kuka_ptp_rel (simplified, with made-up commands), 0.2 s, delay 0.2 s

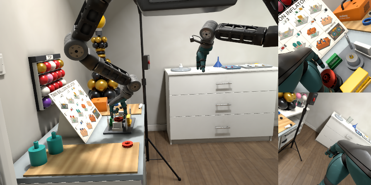R joints 5 43 -47 134 0 -83 61, 370 -139 324, 0 0 -100, 100 -1 0, 96, tips 15 -12 123, 21 106 124, 4 106 125, -13 107 122. L joints 14 42 -68 89 6 -85 138, 337 327 79, -1 0 -100, -23 -97 0, 40, tips 15 -9 125, 15 -85 126, 6 -44 73, -10 -40 65. Torso joints 576. Base. Camera -834 117 476, 97 7 -22, 6 -100 -6

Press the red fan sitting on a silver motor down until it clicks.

R: PTP_REL {A1 0.00, A2 -0.08, A3 -0.06, A4 -0.02, A5 -0.06, A6 -0.03, A7 0.02}
L: PTP_REL {A1 0.04, A2 0.28, A3 0.18, A4 0.77, A5 0.14, A6 -0.76, A7 -0.26}
L: GRIP(24.1)
L: SET_thumb({thumb_x 0.0, thumb_y -5.4, thumb_z 0.0})
L: SET_index({index_x 0.0, index_y 6.0, index_z 0.0})
